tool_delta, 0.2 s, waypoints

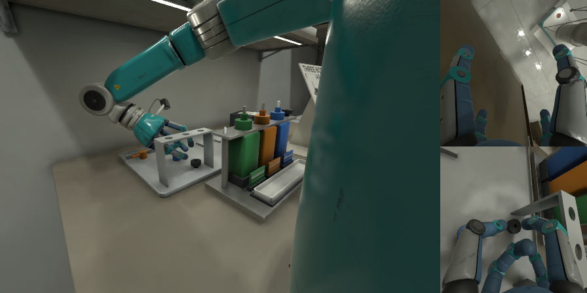R -94 173 428, 77 63 10, 15 -3 -99, 39, tips 0 -21 123, 24 0 123, 0 31 123, 18 0 86. L -445 -56 -292, 0 100 0, 51 0 86, 126, tips 0 73 123, 73 0 123, 0 -73 123, -73 0 123. Base. Head -60 20. Camera 221, 0 35 94, 100 0 0

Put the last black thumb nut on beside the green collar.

R497499515501500499501t500500501i500500500m500500500r499500494 L500500500500500500500 B499500500
